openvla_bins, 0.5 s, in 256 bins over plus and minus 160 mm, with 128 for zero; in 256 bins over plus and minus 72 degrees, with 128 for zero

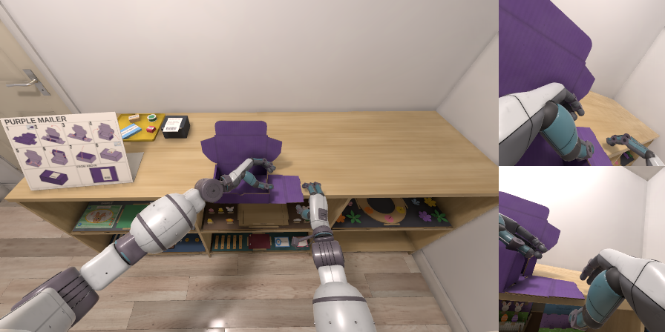R 221 130 825, -17 -15 97, 31 -95 -9, 71, tips 22 12 153, 29 104 154, 6 103 155. L 82 44 806, 91 30 27, -12 84 -53, 60, tips 22 -18 154, 30 -98 154, 5 -98 155. Base. Head 0 48. Camera 711, 0 -67 -75

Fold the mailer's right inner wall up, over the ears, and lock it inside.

128 123 135 128 128 128 152 128 128 128 128 128 128 128 128 128 128 127 127 128 128 128 151 127 129 127 128 128 128 129 128 128 128 128 128 128 128
